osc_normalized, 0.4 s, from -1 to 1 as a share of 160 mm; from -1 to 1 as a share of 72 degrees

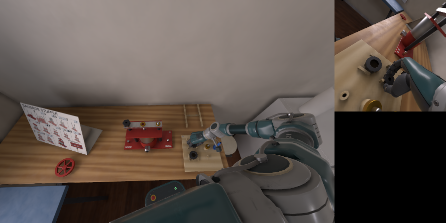R 316 -295 23, 0 -1 -100, 28 96 -1, 29, tips 16 24 124, 24 67 125, 6 69 125, -10 40 64, -21 39 57. Base. Camera 119 -29 839, 53 -18 -83, -33 -94 0

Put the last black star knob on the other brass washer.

[0.002, 0.002, 0.049, 0.003, 0.000, -0.003, 0.72, -0.003, 0.009, -0.003, 0.000, -0.015, -0.007, 0.001, -0.016, -0.010, 0.001, -0.001, -0.024, 0.002, 0.007, -0.014, 0.000, 0.000, 0.000]
